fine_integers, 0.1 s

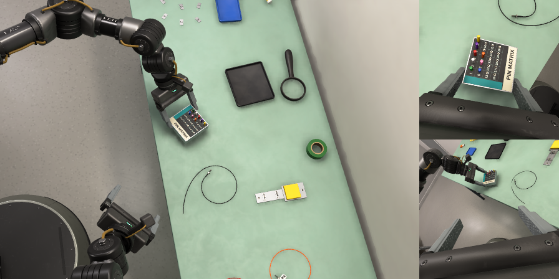R 483 -112 282, 36 67 -65, 67 -67 -32, 110. L 667 213 37, 27 -50 -82, -89 -46 0, 89. Camera 476 -463 1566, 16 35 -92, 98 -20 9
48326,-11218,28241,-23044,-7661,-8076,11000,66724,21309,3736,23406,-14168,7353,8929

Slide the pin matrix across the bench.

48306,-11222,28247,-23044,-7661,-8086,11000,65514,18193,3709,23340,-14167,7365,7931
